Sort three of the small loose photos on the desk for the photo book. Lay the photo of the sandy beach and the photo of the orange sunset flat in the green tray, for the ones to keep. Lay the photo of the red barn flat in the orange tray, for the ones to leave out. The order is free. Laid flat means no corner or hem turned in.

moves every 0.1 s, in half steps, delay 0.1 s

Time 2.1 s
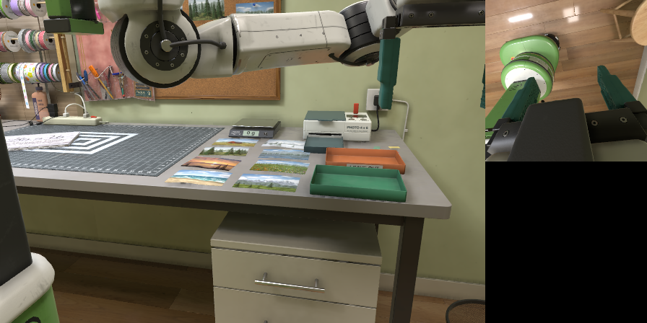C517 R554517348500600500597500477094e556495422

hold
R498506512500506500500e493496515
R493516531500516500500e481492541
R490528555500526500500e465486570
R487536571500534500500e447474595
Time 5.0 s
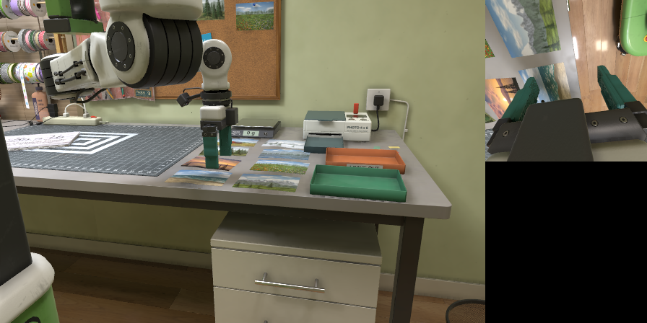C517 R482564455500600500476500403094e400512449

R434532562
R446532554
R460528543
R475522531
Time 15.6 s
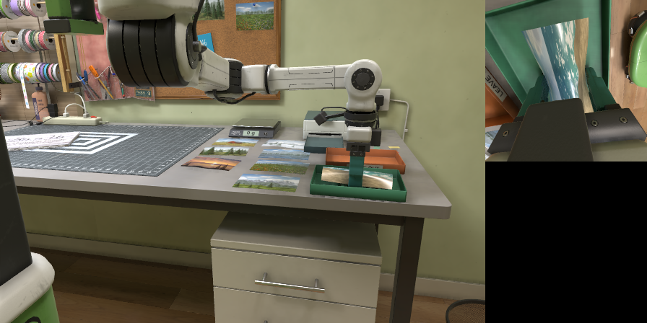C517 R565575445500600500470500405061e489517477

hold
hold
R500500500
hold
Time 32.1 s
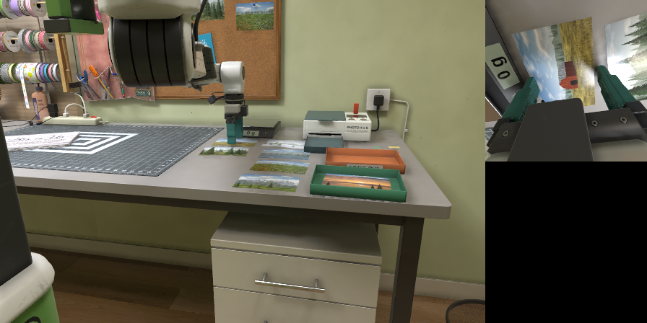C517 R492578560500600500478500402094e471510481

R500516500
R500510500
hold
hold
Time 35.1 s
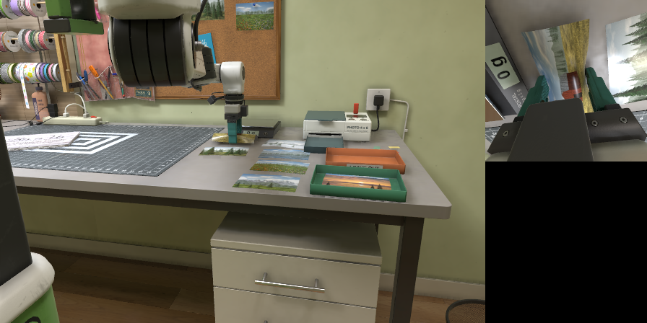C517 R492577560500600500478500402061e471509481

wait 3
R498498498
R498494498
R498486500
R500470500
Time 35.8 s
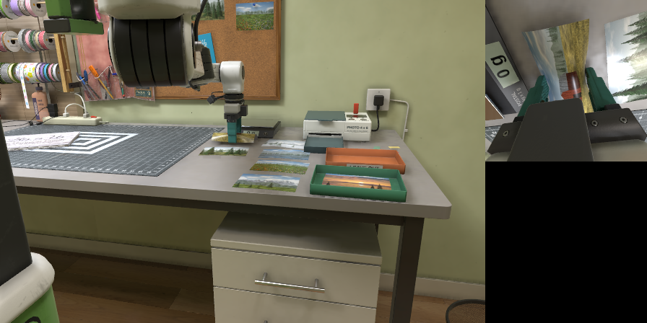C517 R492576560500600500478500402061e470509481

R500458498
R500454500
R500460500
R500476498
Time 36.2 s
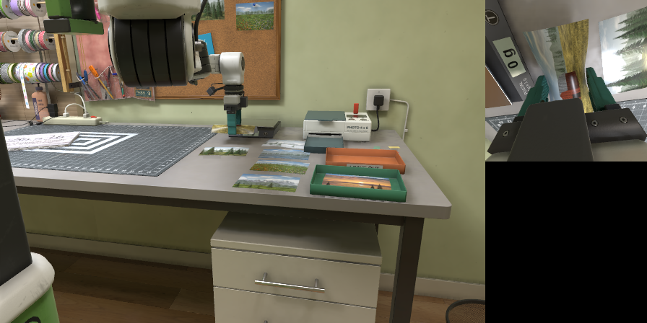C517 R492567560500600500478500402061e468505481

hold
hold
hold
R517496487
R535494471
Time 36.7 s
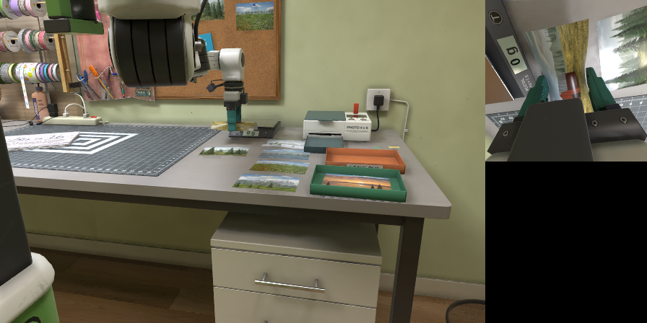C517 R492566560500600500478500402061e466504481

R553492454
R561490443
R573490436e476506497
R576490430e488500499
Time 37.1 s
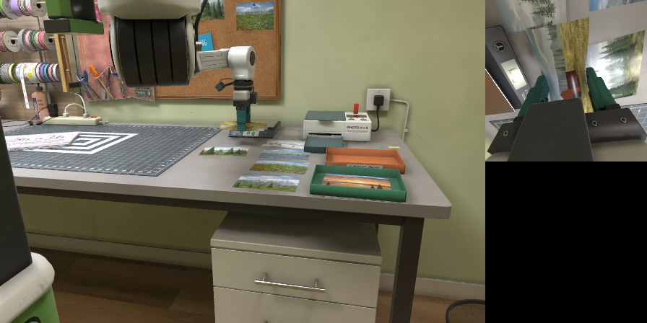C517 R504564550500600501478501402061e458506480

R580490429e498500500
R580492429e510502502
R580494429
R580494429
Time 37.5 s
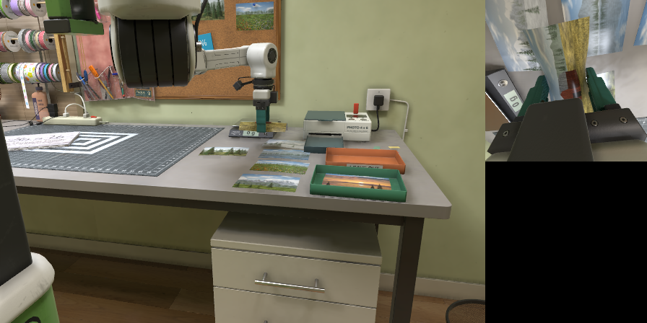C517 R520563535500600501478501402061e459507480

R580498429
R580498429498502500500
R580498429e540500502
R580500429
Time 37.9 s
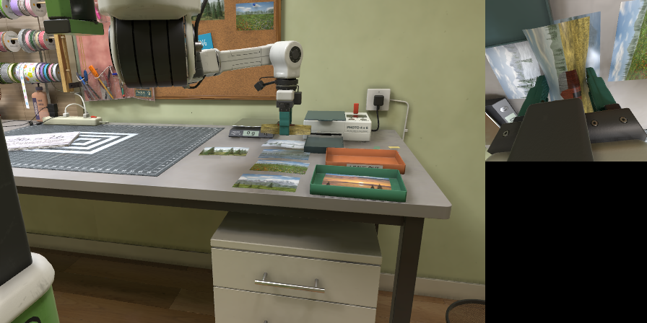C517 R537562521500600500478500403061e466508481

R578502431
R580504431
R580504431
R578506431e557500494
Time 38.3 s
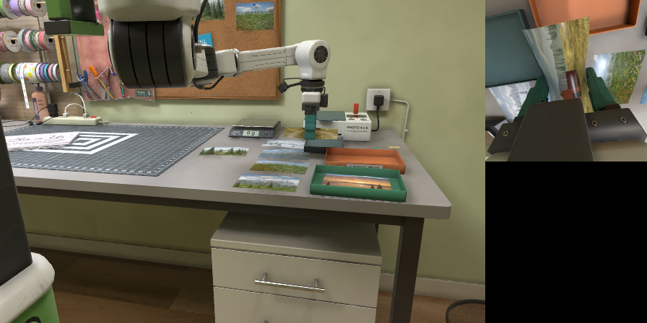C517 R554563506500600500477500403061e477509480

R569506437
R558506447
R546506459
R535504471
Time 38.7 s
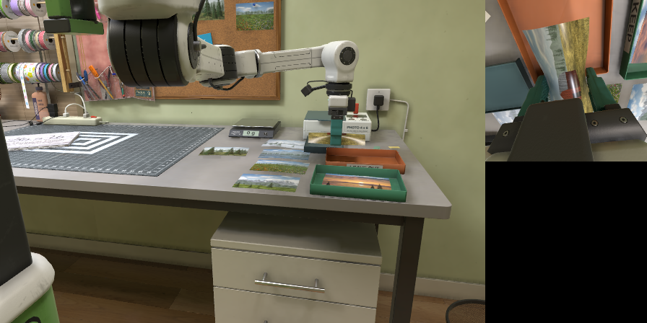C517 R568564494500600500478500403061e488510479

R518502483
R505500495
R500498500
hold
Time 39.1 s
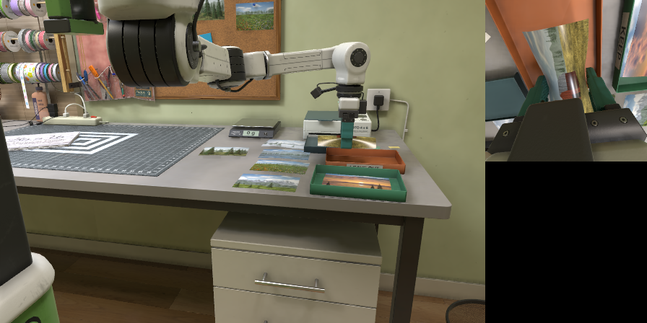C517 R571565491500600500478500403061e490510478

R500498500500502500500
hold
hold
R515502495
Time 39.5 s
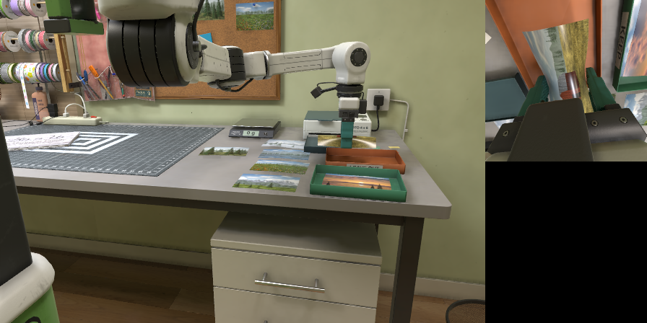C517 R571565491500600500477500403061e490510478

R532504493
R547510490
R549514490
R539526490
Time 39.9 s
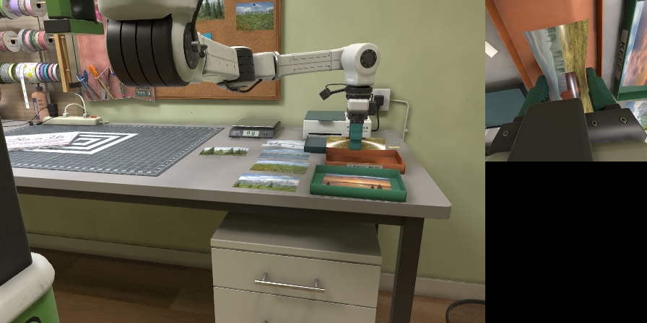C517 R580567489500600500477500403061e498511476

R524534495e522510490
R511536498
R504530499
R500524500
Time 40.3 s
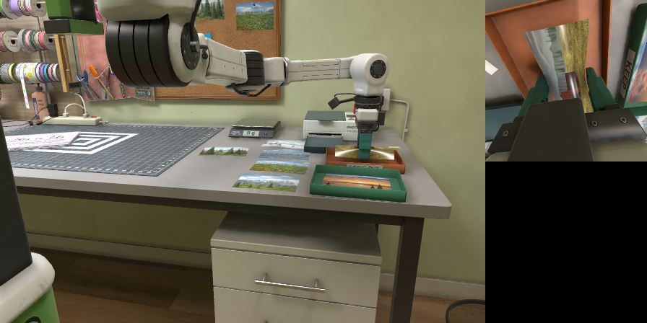C517 R583574488500600500477500403061e502513474

R500514500500500498525
R500506500
hold
hold
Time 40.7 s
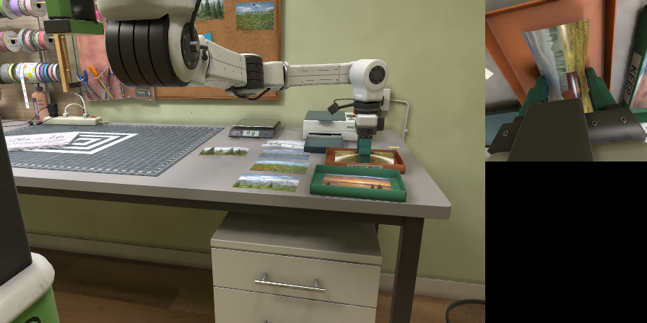C517 R583576488500600500477500403067e501515474

hold
hold
hold
hold
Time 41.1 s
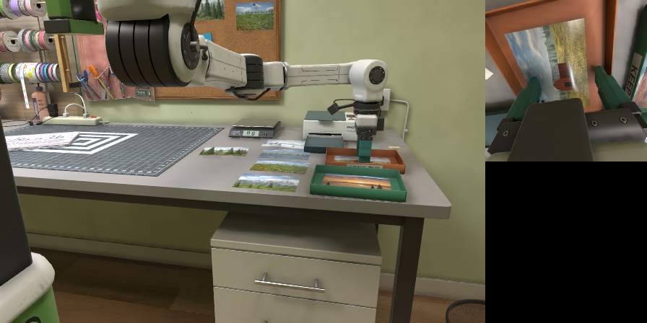C517 R583576488500600500477500403086e501515474

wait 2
R500488500
R500476500500500500508
R500460500
R500450498
R497434497
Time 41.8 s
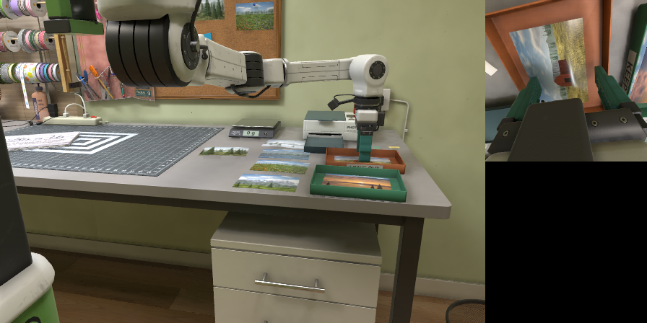C517 R583570488500600500477500403087e501511475

R493424494e496456507
R484418488e488452510
R476422479
R469434473
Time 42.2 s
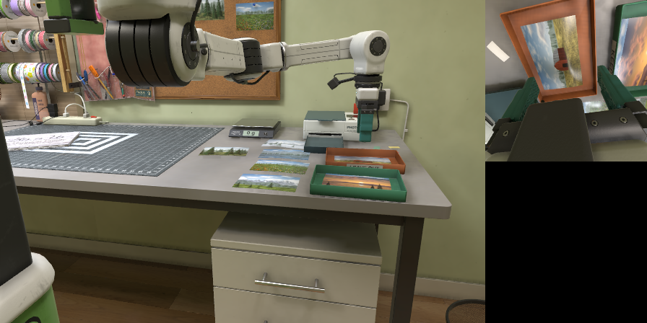C517 R581554486500600500477500403094e498503477

R469448471
R472464476
R477474481
R486486489
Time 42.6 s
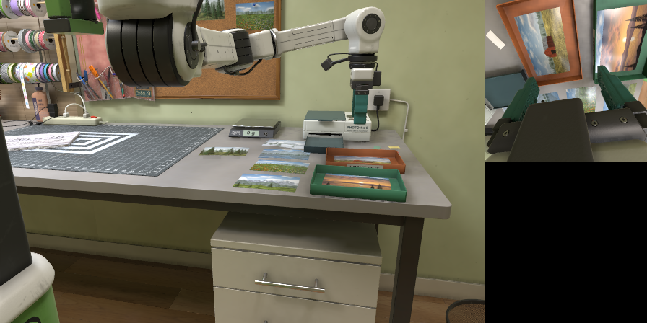C517 R575544481501600500477500403094e493500478

R495494495
hold
hold
hold
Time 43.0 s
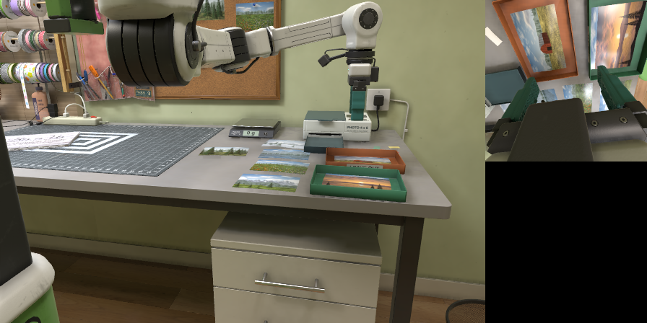C517 R573543480500600500477500403094e492500478

hold
hold
hold
hold
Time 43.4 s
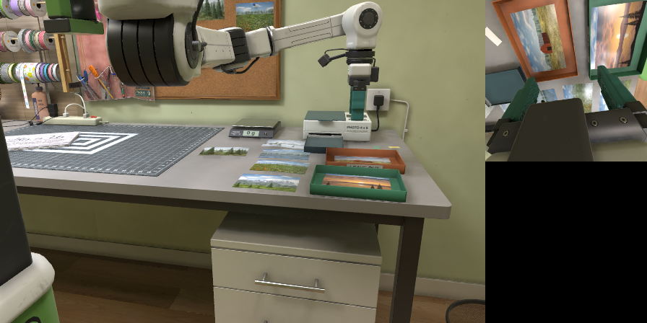C517 R574543480500600500477500403094e492500478

hold
hold
hold
hold
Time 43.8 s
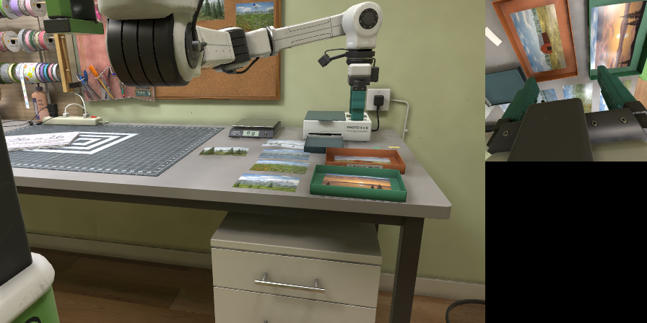C517 R574543480500600500477500403094e492500478

done
